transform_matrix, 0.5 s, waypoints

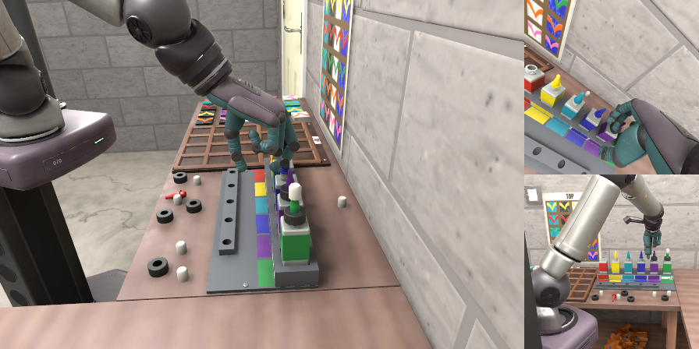R 622 -63 135, 0 0 -100, 93 37 0, 37, tips 15 19 125, 24 76 127, 6 67 123, -10 40 66, -22 39 60. Base. Camera 797 -510 370, -32 82 -47, 94 34 -4
matrix: -0.374 0.927 0.001 0.622 0.927 0.374 0.002 -0.063 0.002 0.001 -1.000 0.135; gripper: 0.037; thumb: 0.015 0.019 0.125; index: 0.024 0.076 0.127; middle: 0.006 0.067 0.123; ring: -0.010 0.040 0.066; little: -0.022 0.039 0.060
base: 0.000 0.000 0.000

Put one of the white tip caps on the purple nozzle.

matrix: -0.374 0.928 0.000 0.622 0.928 0.374 0.002 -0.063 0.002 0.001 -1.000 0.135; gripper: 0.072; thumb: 0.015 -0.012 0.123; index: 0.015 0.106 0.124; middle: 0.006 0.044 0.075; ring: -0.010 0.040 0.065; little: -0.021 0.039 0.060
